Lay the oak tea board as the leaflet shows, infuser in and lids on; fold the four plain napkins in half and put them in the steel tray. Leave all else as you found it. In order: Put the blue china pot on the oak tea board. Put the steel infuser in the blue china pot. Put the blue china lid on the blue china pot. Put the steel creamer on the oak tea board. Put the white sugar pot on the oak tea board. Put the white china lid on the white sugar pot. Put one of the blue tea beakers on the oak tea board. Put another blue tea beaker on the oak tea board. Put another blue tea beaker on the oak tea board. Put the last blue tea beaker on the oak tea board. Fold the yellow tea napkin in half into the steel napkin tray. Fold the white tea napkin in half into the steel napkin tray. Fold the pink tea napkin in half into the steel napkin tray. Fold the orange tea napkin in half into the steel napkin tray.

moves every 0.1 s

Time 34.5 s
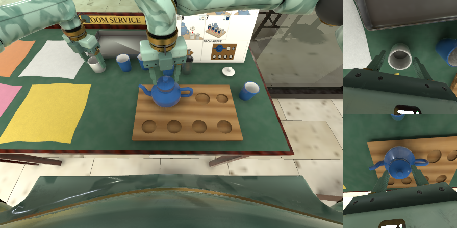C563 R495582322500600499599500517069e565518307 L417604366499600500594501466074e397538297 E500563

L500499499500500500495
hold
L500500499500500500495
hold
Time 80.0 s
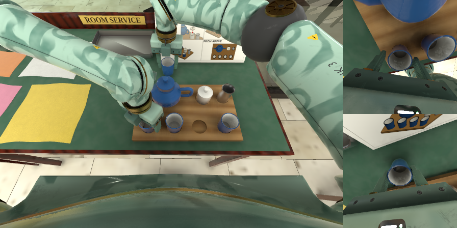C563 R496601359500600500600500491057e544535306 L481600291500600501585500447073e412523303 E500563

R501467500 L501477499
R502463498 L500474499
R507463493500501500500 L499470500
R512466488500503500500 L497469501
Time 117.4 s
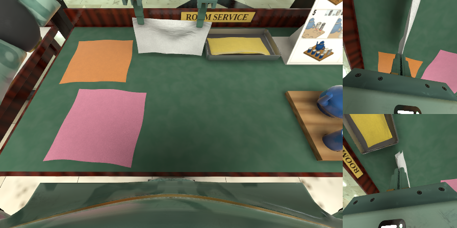C563 R523561363500599515495515401002e571506301 L477560365500599517495517402002e428530307 E500563

R502486482509497499500 L502489478509498499500
R502490480510497500500 L502493477508498499500
R502493481509498500500 L502495478507498499500
R502496483507498500500 L502495482506498500500
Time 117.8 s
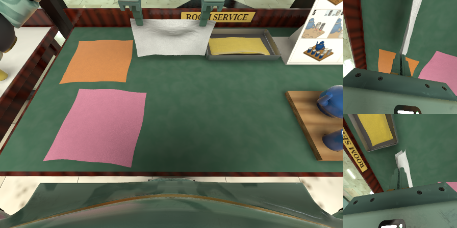C563 R524556357500596527498527404002e582501296 L477556357500596528498528404002e419529305 E500563

R501496487505498500500 L502496486505499500500
R501497492503499500500 L501498492
R500499497
hold
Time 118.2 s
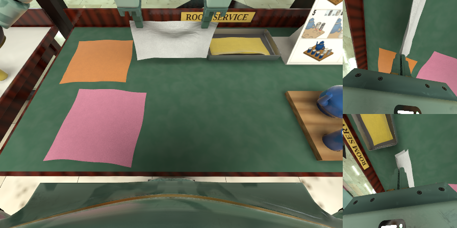C563 R524555352500594534500534406002e585500295 L478555352500594534500534406002e416528304 E500563

hold
hold
hold
hold
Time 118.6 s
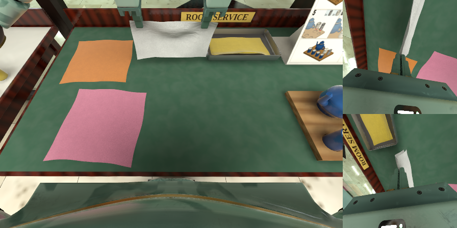C563 R524555352500594534500534406002e585500295 L478555352500594534500534406002e416528304 E500563

B500498500
B500491500
B500480501
B500468501
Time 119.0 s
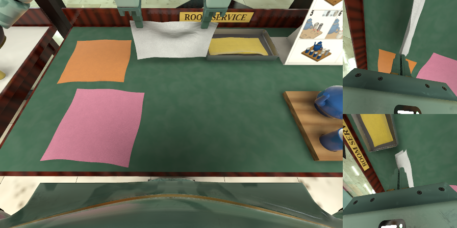C563 R524555352500594534500534406002e587500295 L478555352500594534500534406002e418528304 E500563

B500458501
B499450501
B499444502
B500439502
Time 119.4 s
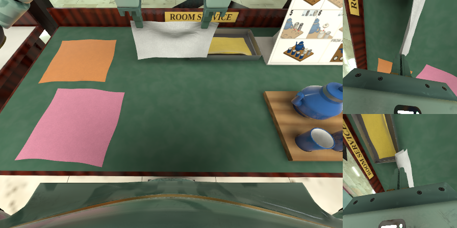C563 R524555352500594534500534406002e585500295 L478555352500594534500534406002e416528304 E500563

B500437502
B499438502
B499441502
B500445501
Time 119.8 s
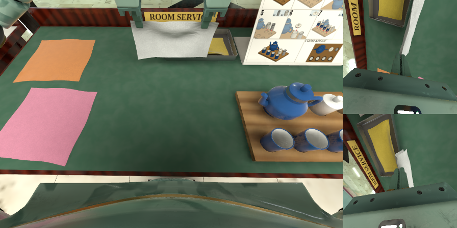C563 R524555352500594534500534406002e585500295 L478555352500594534500534406002e416528304 E500563

B500452501
B500461501
B500471501
B500482500
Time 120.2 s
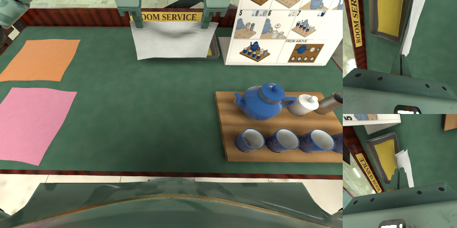C563 R524555352500594534500534406002e585500295 L478555352499594534500534406002e416528304 E500563

hold
L498500499
hold
hold
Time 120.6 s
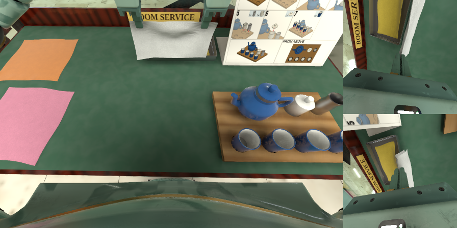C563 R524555352500594534500534406002e585500295 L478555352500594534500534406002e416528304 E500563

hold
hold
hold
hold
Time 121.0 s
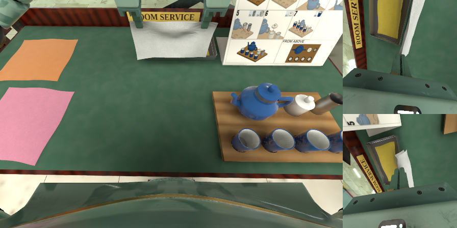C563 R524555352500594534500534406002e585500295 L478555352500594534500534406002e416528304 E500563

hold
hold
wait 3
R502499507502500500500 L502499507502500500500
R504499515505500500500 L504499515505500500500
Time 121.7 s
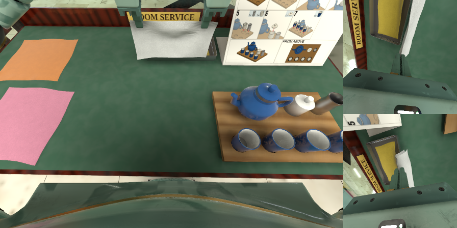C563 R525555353500594535500535406002e585500295 L478555353500594535500535406002e417528304 E500563

R507499523507500500500 L507499523507500500500
R509499527509501500500 L508498528509501500500
R510498531510501500500 L509498531511501500500
R510498533511500500500 L510498533512500500500
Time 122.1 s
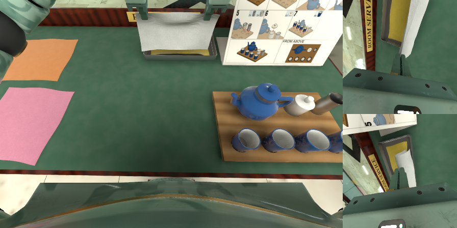C563 R527555363500590544499544410002e585503296 L481555363500590543499543410002e422532306 E500563

R510498534511500500500 L510498534512500500500
R510498533511500500500 L510497535511501500500
R508498533511500500500 L509498535511501500500
R506499534511500500500 L507499535512501500500
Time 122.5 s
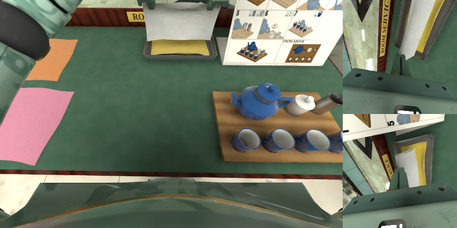C563 R532554379501581559499559419002e585506298 L485554380500582558499558418002e431535307 E500563

R503500534511500500500 L504499535512501500500
R501500534511500500500 L502500535511500499500
R500501534510500500500 L501500534511500499500
R500502533510500500500 L500501534510500500500
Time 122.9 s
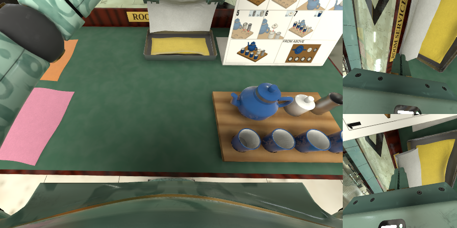C563 R533555394501572570499570428002e580512301 L487555395501572569499569428002e437536307 E500563

R500506528509500500500 L500505529509500500500
R500510521507500500500 L500509521508500500500
R499515511 L500515512
R499518503 L500518504501501500500
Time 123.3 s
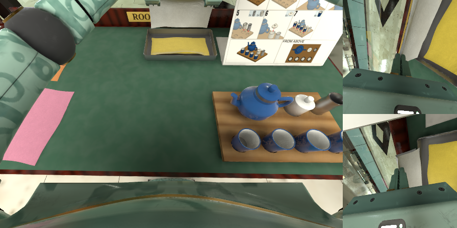C563 R534560404501565576499576435002e576518304 L487559404501565576499576435002e441538307 E500563

R499518499500500500500 L500518499
R500516498 L500515498
R500508498 L500509498499500500500
hold
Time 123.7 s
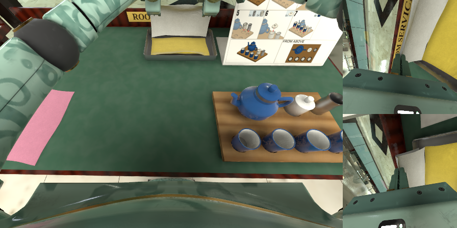C563 R534566403501565576499576435002e576522304 L487566404501566576499576434002e441541307 E500563

R500499499
hold
hold
hold
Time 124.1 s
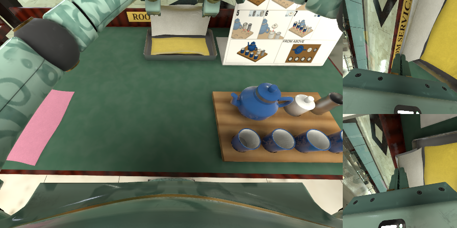C563 R534566403501565576499576435002e576522304 L487566404501566575499575434002e441541307 E500563

hold
hold
hold
hold
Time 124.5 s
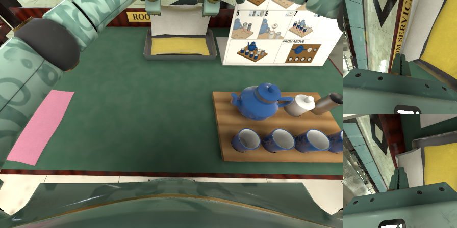C563 R534566403501565576499576435002e576522304 L487566404501566575499575434002e441541307 E500563

hold
hold
hold
R500503496498500500500 L500503496499500500500
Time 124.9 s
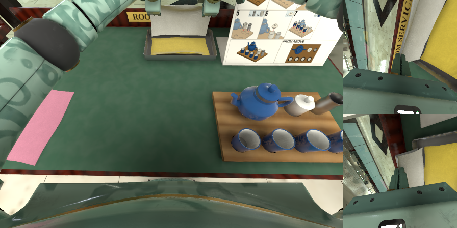C563 R534566403501565576499576435002e576522304 L487566404501566575499575434002e441541307 E500563

R500507492497500500500 L500508492498500500500
R499511488496500500500 L500512489497500500500
R499513486496500500500 L499514487496500500500
R499515485495500500500 L499515485495499500500
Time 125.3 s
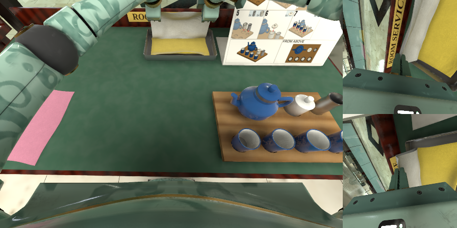C563 R533571399501569572499572431002e578522304 L487571400501569572499572431002e438544307 E500563

R499517484495500500500 L500516484495499500500
R500517483494500500500 L500517483494500500500
R500516483494500500500 L499517483494500500500
R500516482493500500500 L500517482493500499500
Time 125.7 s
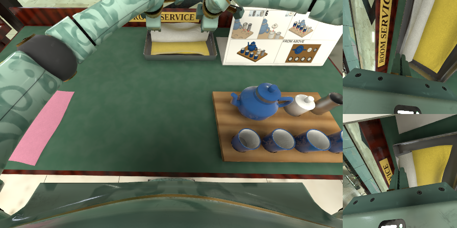C563 R533577394501574567499567426002e580523303 L487577394501574567499567426002e435549306 E500563

R499516482492500500500 L500516482492500500500e494504499
R499516482492500500500 L500516482492500500500e495503499
R500516481492500500500 L500516482492500500500
R500515481491500500500 L500515482491500500500
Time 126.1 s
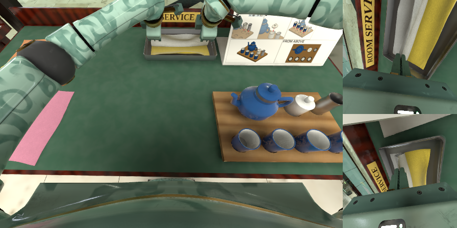C563 R533585385501582557499557418002e582524303 L487585386501581558499558419002e433551305 E500563

R500514482491500500500 L500514482491500500500
R500513484491500500500 L500513484491500500500
R500511485492500500500 L500512485492500500500
R500509488493500500500 L500510488493500500500
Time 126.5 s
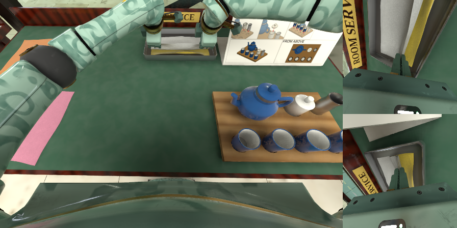C563 R533591378501589547499547411002e582525303 L487591379501588547499547412002e432553305 E500563

R500507490495500500500 L500507490495500500500
R499503494497500500500 L500503494497500500500
hold
hold
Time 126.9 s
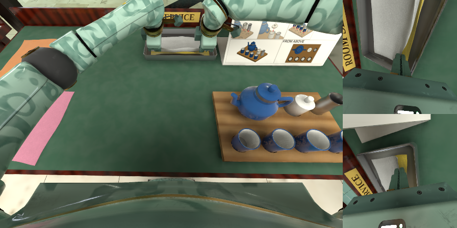C563 R532593376501591542499542409002e582526303 L486593377501590543499543410002e432554305 E500563

hold
R501500499 L499500499
R501500498 L499500498
R502501497 L498500496
R502500497 L498500496
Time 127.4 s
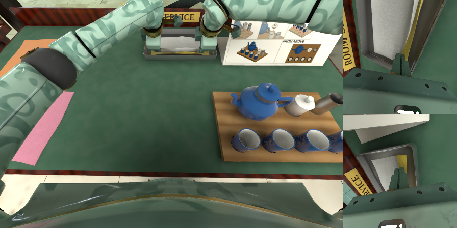C563 R533593375501591542499542409002e582526303 L486593376501590543499543410002e432554304 E500563

R501500497 L499501496499500501500
R501500497
L499500498
L499499499
